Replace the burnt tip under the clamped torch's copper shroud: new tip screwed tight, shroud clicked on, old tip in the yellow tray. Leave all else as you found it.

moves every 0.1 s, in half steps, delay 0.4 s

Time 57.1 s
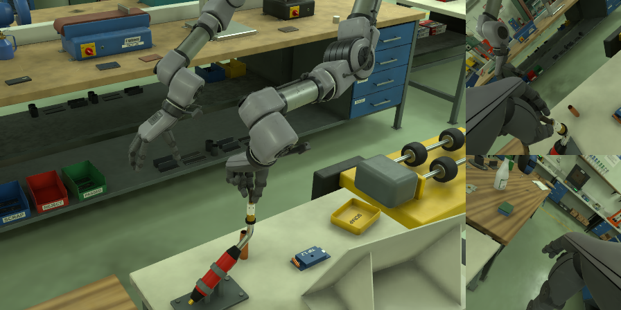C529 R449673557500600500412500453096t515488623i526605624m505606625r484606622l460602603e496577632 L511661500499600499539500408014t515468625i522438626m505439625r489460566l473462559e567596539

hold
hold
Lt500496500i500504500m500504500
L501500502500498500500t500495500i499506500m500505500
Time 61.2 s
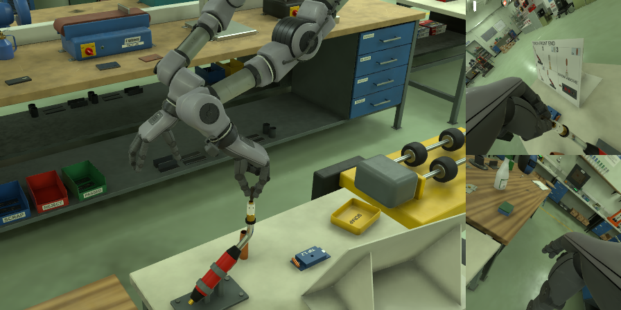C529 R450673557500600500412500453096t515488623i526605624m505606625r484606622l460602603e496577632 L511660501500600500401500487000t515461624i521444626m505449625r488457556l472460551e537588555

L500496500500518500500
L501496502500526500500
L500492500500536500500
L500490500500546500500
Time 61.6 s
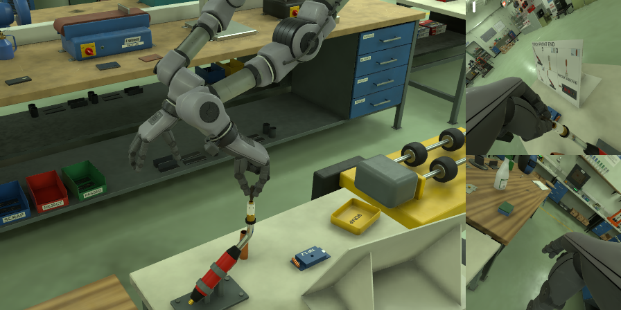C529 R450673557500600500412500453096t515488623i526605624m505606625r484606622l460602603e496577632 L511659500500600500400500490000t515461624i521444626m505449625r488457556l472460551e538590556

L503490501502552499500t502487496i499514495
L508488507505552497500t502485495i499515494m500501499
L522494520511546494500t502484494i499516494
L549512539514534492500t503483494m500502499
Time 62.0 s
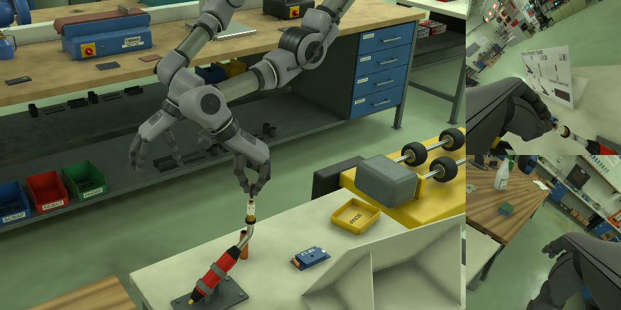C529 R450673557500600500412500453096t515488623i526605624m505606625r484606622l460602603e496577632 L511657500500600500402500517000t515461624i521444626m505449625r488457556l472460551e544597561

L576530559516526491500
L590542572516522491500i499516493
L592546575513518491500
L592550572513516491500
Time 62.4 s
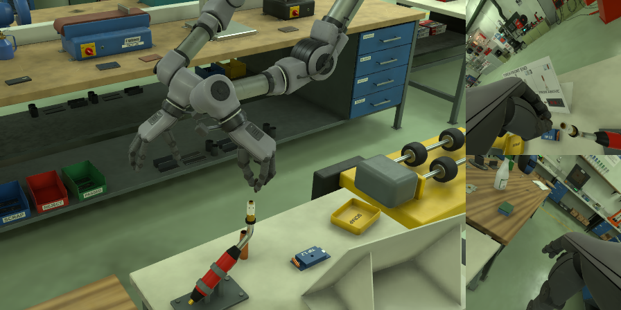C529 R449673557500600500412500453096t515488623i526605624m505606625r484606622l460602603e496577632 L515656504503600506412500547000t514461624i521444626m505449624r488457556l472460551e550604566

L594554576511516491500
L592554575509514491500
L591556573509514491500
L590556572510514490500
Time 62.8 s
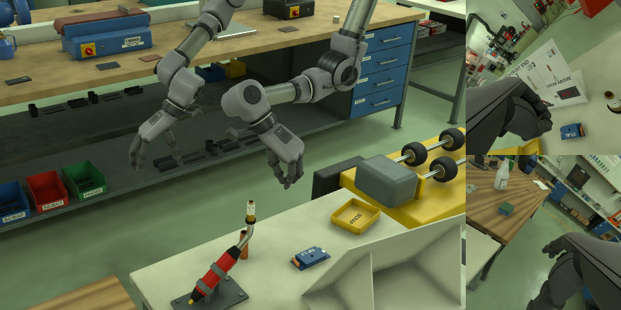C529 R449673557500600500412500453096t515488623i526605624m505606625r484606622l460602603e496577632 L537666522513598516421500562000t514461624i521445626m505449625r488457556l472460551e574618582

L592558575510514490500t503488496i499514495m500499500
L589560574509514491500i499513495
L590562576509514491500
L588562573509516491500t503489496
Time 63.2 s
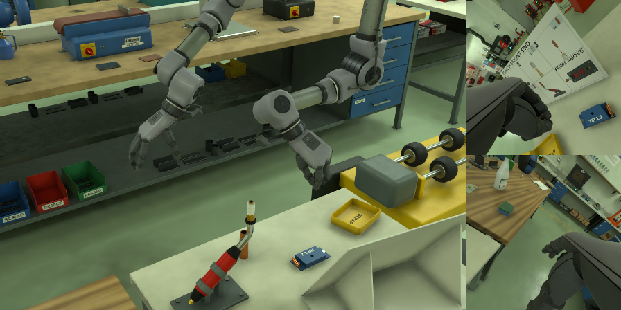C529 R449673557500600500412500453096t515488623i526605624m505606625r484606622l460602603e496577632 L555677536520596521428500570000t514461624i521444626m505449625r488457556l472460551e588621593

L583562568509518488500
L578562562510518485500
L563556552508520486500
L543548536508520486500t503487496
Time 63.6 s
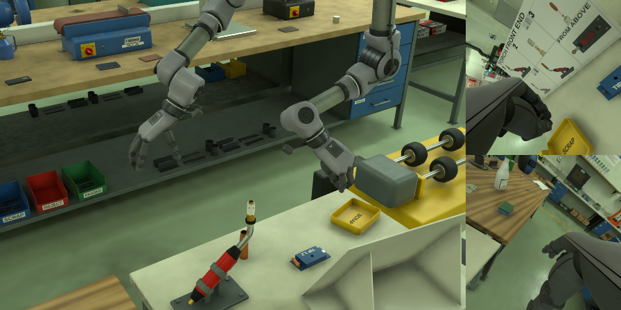C529 R450673557500600500412500453096t515488623i526605624m505606625r484606622l460602603e496577632 L578692555531592525438500578000t514461624i521444626m505448624r488457556l472460551e607619611

L521540521506514490500t503488496
L506534506504508495500
L500522500
L500510500
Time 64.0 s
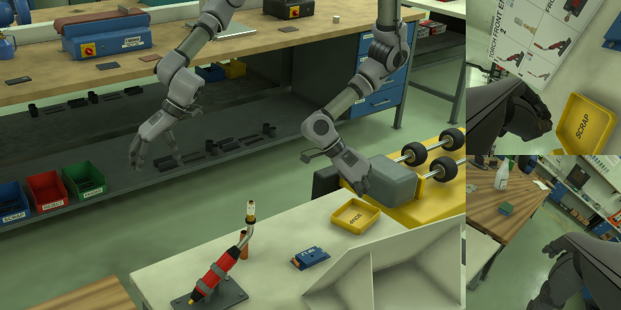C529 R450673557500600500412500453096t515488623i526605624m505606625r484606622l460602603e496577632 L592703566543587525448500586000t515461624i521444626m505448624r488457556l472460551e612616617

hold
hold
hold
L500516500
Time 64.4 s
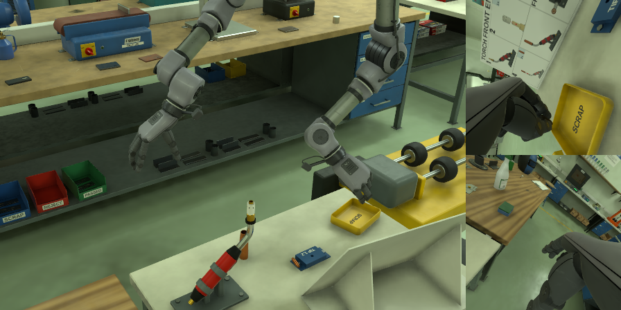C529 R450673557500600500412500453096t515488623i526605624m505606625r484606622l460602603e496577632 L593709568547584525453500588000t515461624i521444626m505448624r488457556l472460551e610617616

L500534500
L499540498
L499536498t503487495i499514494
L502530499t503485495i499515494m500501500
L500524500t503487495i499514494
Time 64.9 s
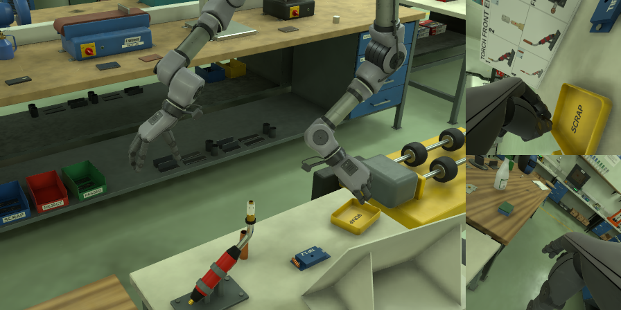C529 R450673557500600500412500453096t515488623i526605624m505606625r484606622l460602603e496577632 L593712568547584525453500588000t515461624i521444626m505448624r488457556l472460551e608618614

L500518500t503489496i499513495m500500501
L499512498
L499506498
Lm500499500
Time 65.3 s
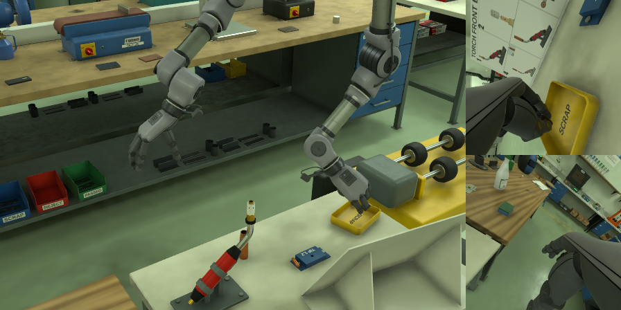C529 R450673557500600500412500453096t515488623i526605624m505606625r484606622l460602603e496577632 L593719568547584525453500588000t515461624i521444626m505448624r488457556l472460551e604619611

hold
L500500500
Lt502491497i499510496
L500500500498498501500t501497499i500503499
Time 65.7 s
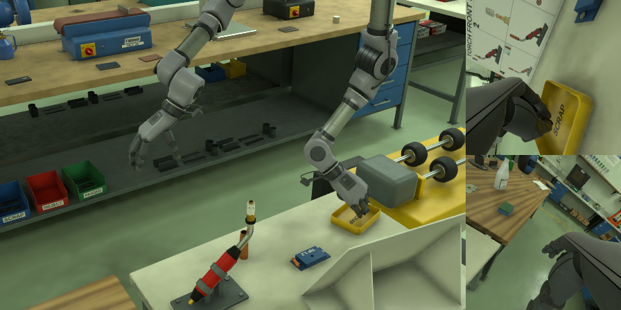C529 R450673557500600500412500453096t515488623i526605624m505606625r484606622l460602603e496577632 L593721567547584525453500588000t515462624i521444626m505449625r488457556l472460551e602620610

L500500500t500501500i500499500
L500500500500500500500
Lt500501500m500498500
L500500500t500501500i500500499
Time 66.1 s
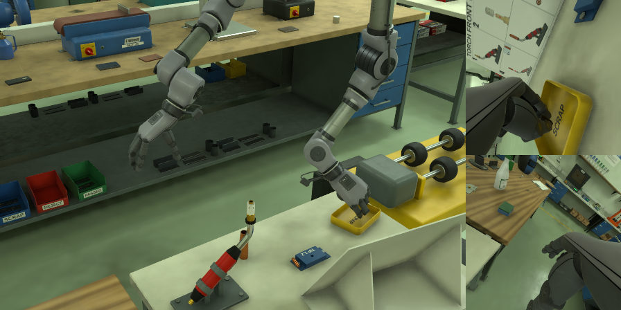C529 R450673557500600500412500453096t515488623i526605624m505606625r484606622l460602603e496577632 L593722567547585525453500588000t515462624i521444626m505448624r488457556l472460551e602619610

L500496500t500503500i500498500m500495501
R495500503 L500480500t500506500i501493499m500489501r500501503l500501502
R487498505501502502500 L500462500500502500500t500509500i501490499m500486501r500501505l500501504
R476496511499504503500 L492444493497506506500t500511500i501490499m500487500r500501505l500501504
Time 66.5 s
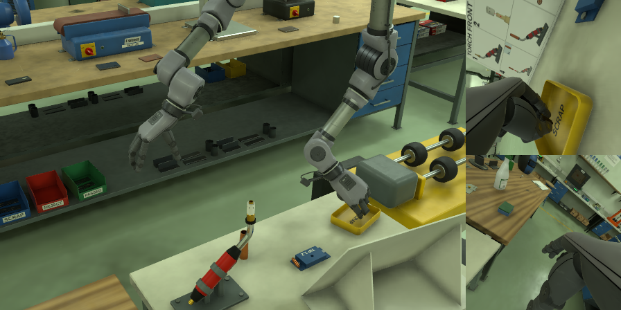C529 R450673557500600500412500453096t515488623i526605624m505606625r484606622l460602603e496577632 L593722567547585525452500588003t515463624i521442627m505448624r488457556l472460551e602619610

R468496516498504505500 L480432481494508515500t500512500i501491500m500489500r500501506l500501505
R454492521498506505500 L455438456490512519500t500512500i501491500m500490500r500501505
R451492523500506504500 L431454433489514522500t500510500i501492500m500491500r500501504l500501503
R444488526499506507500 L415470421491512521500t500505500l500501502
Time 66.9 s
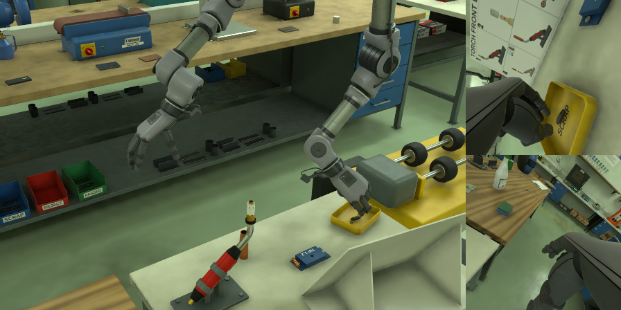C529 R448673558499600500411499454096t515488623i526605624m505606625r484606622l460602603e495578633 L593716567546585524453500588020t515470624i522434625m505436625r488458559l472461554e608618614

R446488530499508507500 L412482416492510518500
R440486531500508509500 L409490413492510518500r500500501
R442488532500508509500 L411494412495512519500
R448488531499508507500e504536528 L414498415495512519500
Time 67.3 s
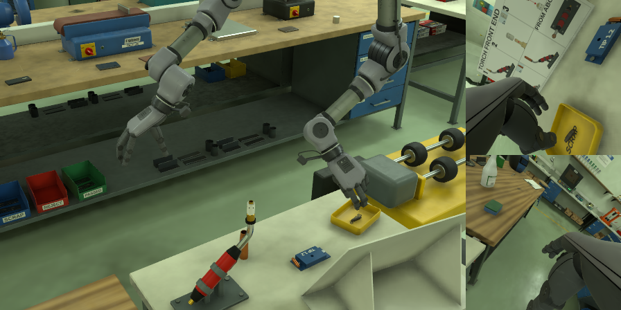C529 R439672562496600500410496457096t515488623i526605624m505606625r484606622l460602603e493579635 L583705558536592516461500592043t515482624i523425625m505425625r489459565l473461558e612617615

R454488528498506505500e502530524 L415500417493510520500
R461490528498506505500 L422504424493510520500
R464488522499504507500 L433504436495512521500
R476494518 L452504451495512521500
